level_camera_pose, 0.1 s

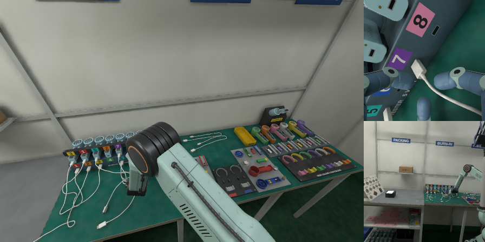R -234 695 525, -20 50 84, 13 87 -48, 28, tips 0 -22 132, 19 11 133, -19 11 132. Base. Camera 731, 0 59 81, 100 0 0
R441674381480550584513587452028t500500500i500500500m500500500 B500500500

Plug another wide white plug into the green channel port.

R442672379480549585513587452028
